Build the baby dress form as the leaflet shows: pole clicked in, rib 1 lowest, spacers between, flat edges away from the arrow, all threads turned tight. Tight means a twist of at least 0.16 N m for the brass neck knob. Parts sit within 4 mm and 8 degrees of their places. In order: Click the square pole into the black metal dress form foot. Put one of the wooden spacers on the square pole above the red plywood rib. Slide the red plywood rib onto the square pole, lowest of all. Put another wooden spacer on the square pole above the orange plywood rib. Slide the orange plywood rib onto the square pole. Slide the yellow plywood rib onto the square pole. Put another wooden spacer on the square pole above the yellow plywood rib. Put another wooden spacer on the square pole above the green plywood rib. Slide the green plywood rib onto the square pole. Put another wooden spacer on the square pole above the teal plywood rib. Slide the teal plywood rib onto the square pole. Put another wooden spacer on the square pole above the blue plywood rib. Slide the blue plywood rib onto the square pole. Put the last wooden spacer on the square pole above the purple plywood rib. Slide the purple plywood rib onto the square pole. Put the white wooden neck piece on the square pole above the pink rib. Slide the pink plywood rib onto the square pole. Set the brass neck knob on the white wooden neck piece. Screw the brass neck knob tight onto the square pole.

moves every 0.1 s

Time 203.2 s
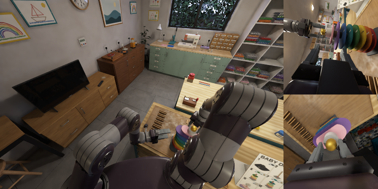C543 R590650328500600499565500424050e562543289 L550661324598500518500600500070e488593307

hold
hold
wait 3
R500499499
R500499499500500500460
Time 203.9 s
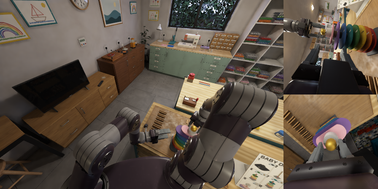C543 R590650328500600500565500424050e562543289 L550661324598500518500600500070e488593307

R500499499500500500460
R500499499500500500465
hold
R499499499500504500500
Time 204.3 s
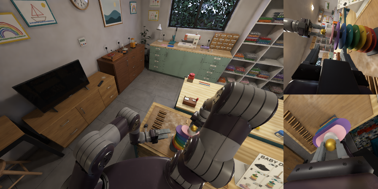C543 R591650328500600499565500424035e563543289 L550661324598500518500600500070e488593307

R499499499500525499500
R499499499500547499500
R499499499500559499500
R499499499500561500500
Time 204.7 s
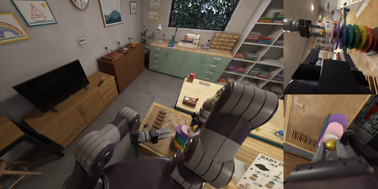C543 R591650328500600500526500403035e562543289 L550661324598500518500600500070e488593307

R499499499500562500500
R499499499499562499500
R499499499499561499500
R499499500499561500500
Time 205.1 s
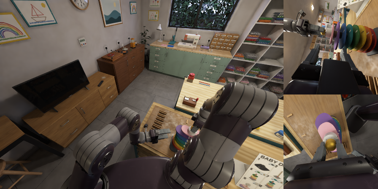C543 R591650328500600500432500427035e562543289 L550660324598500518500600500070e488593307

R499499500499562500500
R499499500499562500500
R499499500499562500500
R499499500500561499500
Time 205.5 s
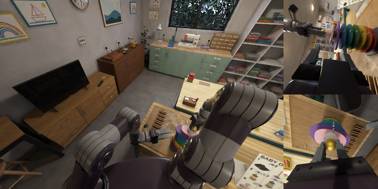C543 R591650328500600499400500508035e563543289 L550660324598500518500600500070e488593307

R500499500500561499500
R500499500500562499500
R500499500499563499500
R500499500499562499500
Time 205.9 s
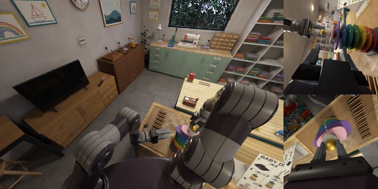C543 R591650328499600500443499582035e563543289 L550660324598500518500600500070e488593307

R500499500499562498500
R500499500499559498500
R500499499499545499500
R500499499499530499500
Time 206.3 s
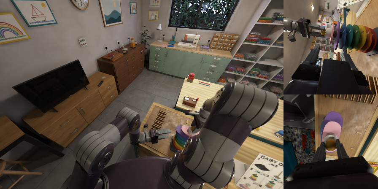C543 R591650328499600500520500598035e563543289 L550660324598500518500600500070e488593307

R500499499499522500500
R500499499499520500500
R500499499499520500500
R500499499499523500500
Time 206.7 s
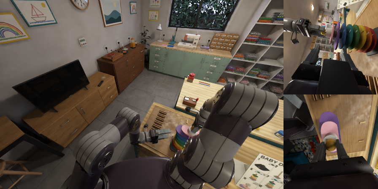C543 R591650328500600500549500587035e563543289 L550660324598500518500600500070e488593307

R500499499499537500500
R500499499499552499500
R500500499499559499500
R500500499499561500500
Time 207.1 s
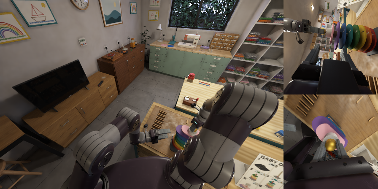C543 R591650328500600500593500537035e563543289 L550661324598500518500600500070e488593307

R499500499499562500500
R499500499499558500512
R499500499499537500500
hold
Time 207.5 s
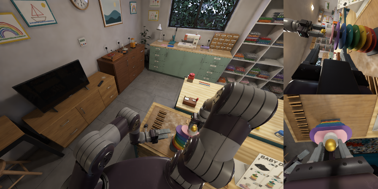C543 R591651328500600500594500467047e563543289 L550661324598500518500600500070e488593307

R499499499500502500500
R499498499500496500500
R499498499501475500500
R499499499501452500500
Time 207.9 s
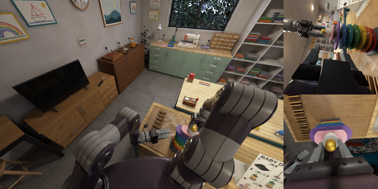C543 R591650328499600500597500475047e563543289 L550661324598500518500600500070e488593307

R499499498501441500500
R499499499500438500500
R499499499500438501500
R499499499500438501500
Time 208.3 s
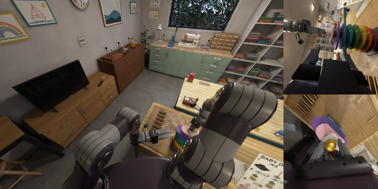C543 R591651328500600499582500558047e562543289 L550661324598500518500600500070e488593307

R499499499501438501500
R499499499501439501500
R499499498501438501500
R499499499500438500500
